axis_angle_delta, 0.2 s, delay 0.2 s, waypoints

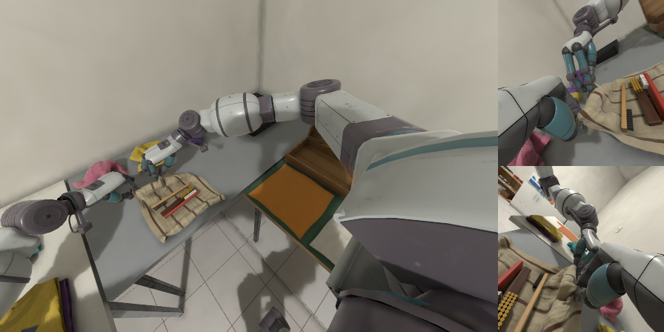R 736 -88 894, 19 41 -89, 3 90 43, 0, tips 21 47 154, 30 63 155, 6 60 154. L 747 8 864, 19 -31 -93, -44 82 -37, 0, tips 20 -51 153, 32 -62 155, 6 -59 153. Base. Head -45 48. Camera 186 -56 1407, 47 -47 -74, -71 -71 0

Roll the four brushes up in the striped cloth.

right position: -0.4 0.0 -0.1; rotation: 0.00 -0.95 -0.31 1.5; thumb: 0.3 2.2 -0.8; index: -0.1 -1.5 -0.6; middle: 0.0 -0.5 -0.3
left position: -0.4 0.0 1.4; rotation: -0.04 -0.63 -0.78 4.4; thumb: 0.3 -1.7 -0.7; index: -0.3 1.3 -0.6; middle: 0.0 0.4 -0.2
base: 0.0 0.0 0.0
